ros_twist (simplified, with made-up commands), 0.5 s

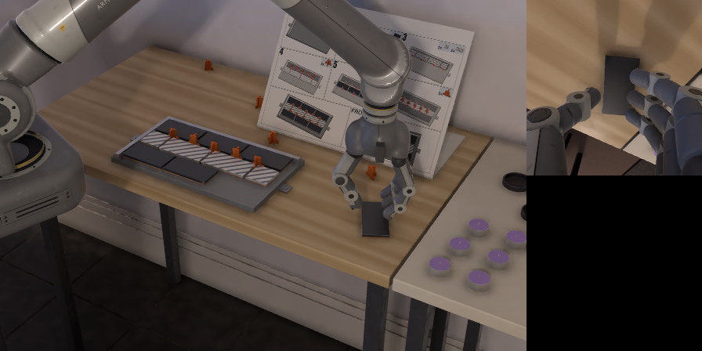R 619 -285 50, -1 1 -100, 78 -63 -1, 35, tips 0 -30 176, 30 28 178, 0 28 178, -30 28 178. Base. Camera -239 -1129 906, 49 67 -56, 80 -60 -2

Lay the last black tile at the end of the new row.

twist: {linear: {x: 0.013, y: -0.019, z: -0.025}, angular: {x: 0.01, y: 0.00, z: -0.08}}
gripper: {position: 0.035}
thumb: {thumb_x: 0.000, thumb_y: 0.000, thumb_z: 0.000}
index: {index_x: 0.000, index_y: 0.000, index_z: 0.000}
middle: {middle_x: 0.000, middle_y: 0.000, middle_z: 0.000}
ring: {ring_x: 0.000, ring_y: 0.000, ring_z: 0.000}
cmd_vel: {linear: {x: 0.000, y: 0.000}, angular: {z: 0.000}}
